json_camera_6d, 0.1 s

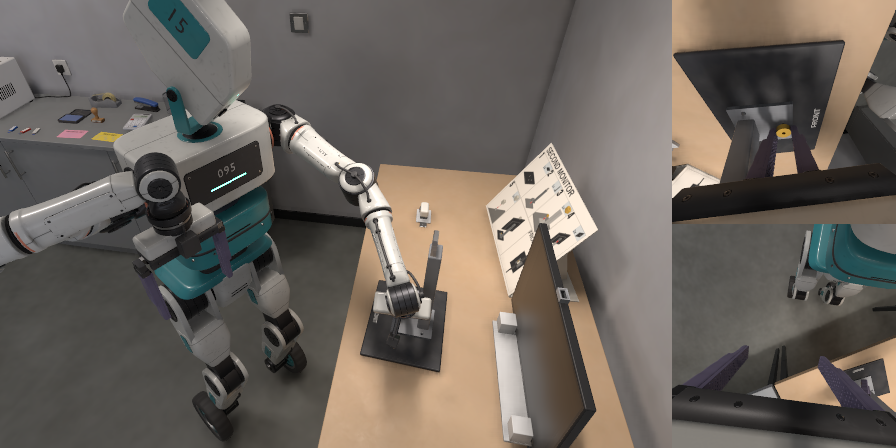R -266 126 827, 2 76 65, 68 -48 55, 128. L 171 233 1144, 12 29 95, -98 -10 16, 25. Base. Camera 965, -2 -76 -65
{"right": {"position": [-0.266, 0.126, 0.827], "rotation": [-0.729, -0.428, 0.534, 0.684, -0.484, 0.546], "gripper": 0.128}, "left": {"position": [0.171, 0.233, 1.144], "rotation": [-0.144, 0.951, -0.274, -0.982, -0.103, 0.157], "gripper": 0.025}, "base": [0.000, 0.000, 0.000]}

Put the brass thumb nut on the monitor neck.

{"right": {"position": [-0.266, 0.126, 0.827], "rotation": [-0.729, -0.428, 0.534, 0.684, -0.484, 0.546], "gripper": 0.128}, "left": {"position": [0.171, 0.234, 1.146], "rotation": [-0.143, 0.951, -0.273, -0.982, -0.103, 0.158], "gripper": 0.000}, "base": [0.000, 0.000, 0.000]}
